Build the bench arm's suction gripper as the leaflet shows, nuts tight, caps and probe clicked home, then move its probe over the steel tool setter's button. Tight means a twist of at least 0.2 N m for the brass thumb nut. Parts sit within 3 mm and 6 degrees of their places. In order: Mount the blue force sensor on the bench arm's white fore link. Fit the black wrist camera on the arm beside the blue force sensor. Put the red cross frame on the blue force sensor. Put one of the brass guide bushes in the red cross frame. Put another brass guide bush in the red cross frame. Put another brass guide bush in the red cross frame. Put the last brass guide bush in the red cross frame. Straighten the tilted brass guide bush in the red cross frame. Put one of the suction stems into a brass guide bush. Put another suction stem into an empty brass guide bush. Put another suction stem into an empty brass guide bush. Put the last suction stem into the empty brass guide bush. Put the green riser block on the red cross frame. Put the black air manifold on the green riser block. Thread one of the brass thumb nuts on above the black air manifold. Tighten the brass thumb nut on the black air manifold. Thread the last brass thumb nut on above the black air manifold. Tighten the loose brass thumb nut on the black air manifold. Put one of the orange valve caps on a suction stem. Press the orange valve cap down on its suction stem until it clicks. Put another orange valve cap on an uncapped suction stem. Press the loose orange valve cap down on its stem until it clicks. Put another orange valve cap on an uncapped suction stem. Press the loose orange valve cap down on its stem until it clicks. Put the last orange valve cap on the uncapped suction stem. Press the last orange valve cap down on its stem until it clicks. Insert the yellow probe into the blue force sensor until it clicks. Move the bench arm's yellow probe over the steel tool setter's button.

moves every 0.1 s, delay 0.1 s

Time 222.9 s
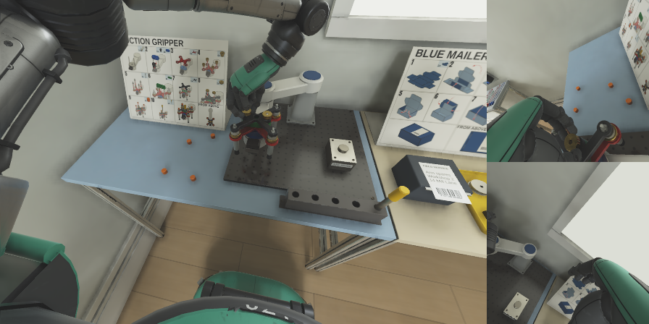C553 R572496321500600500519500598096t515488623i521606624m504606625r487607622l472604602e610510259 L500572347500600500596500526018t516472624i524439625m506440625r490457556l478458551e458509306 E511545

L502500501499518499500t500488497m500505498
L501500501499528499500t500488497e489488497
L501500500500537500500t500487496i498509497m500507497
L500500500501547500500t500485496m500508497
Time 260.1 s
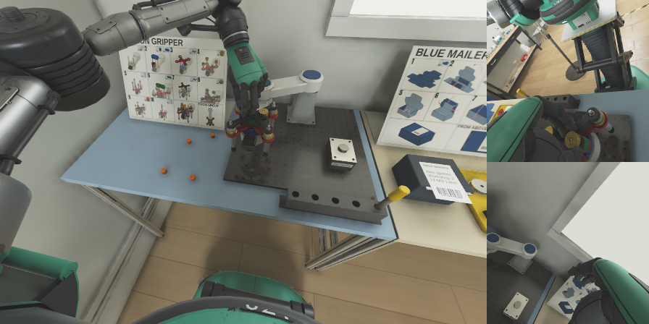C553 R572496321500600500519500598096t515488623i521606624m504606625r487607622l472604602e610510258 L498572350500600501449500586022t518471624i525434626m506434625r490458556l478458551e438526311 E511545

L497498499499445500500m500498500
L498498499499444499500
L499500499500444499500t499500500i499499500r500500501l500501501e453490478
L500500499501445499500t498501500r500501502l501503503
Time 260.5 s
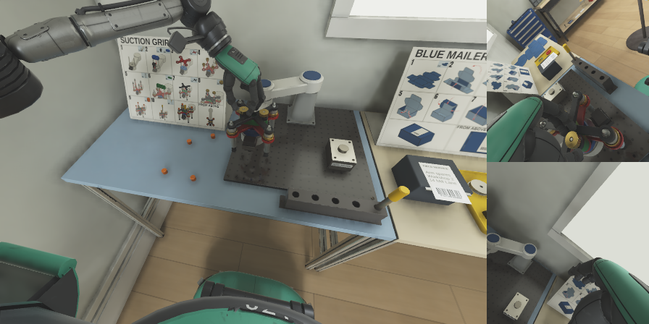C553 R572496321500600500519500598096t515488623i521606624m504606625r487607622l472604602e610510259 L498572350499600500403499525026t518474624i525433626m506432625r490458556l478458551e417524305 E511545

L500500499500449499500r500501506l500501504e473475480
L500499499500453499500t498501500r500501505l501501503
L500499499501456499500l501500506
L500500499501458500500r500500502l501501504
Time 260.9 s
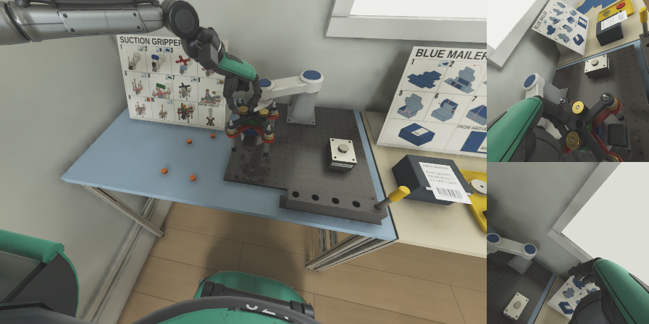C553 R572496321500600500519500598096t515488623i521606624m504606625r487607622l472604602e610510259 L497572350500600500411500454027t516474624i524432626m506432625r490459561l478460555e405515297 E511545

L500500500500459500500r500500502l500500504e506486499
L500500500500455500500r500500502l500500502e512498507
L500500500500449501500r500500502
L501499500501445501500r500500502
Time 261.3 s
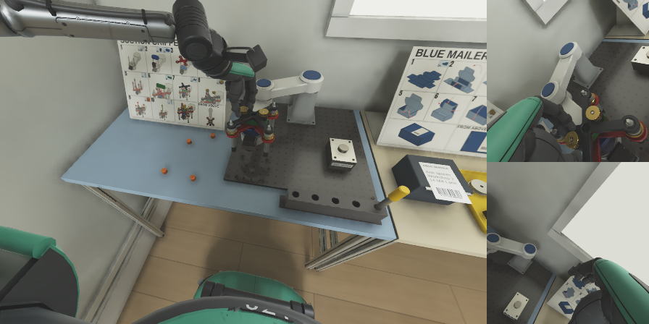C553 R572496321500600500519500598096t515488623i521606624m504606625r487607622l472604602e610510258 L498572350501600500464500407027t515474624i524432626m506432625r490459564l479461559e409509297 E511545

L501499500501444501500
L501499500500444501500
L501500500500444501500e553494515
L501501500500444502500e556493511
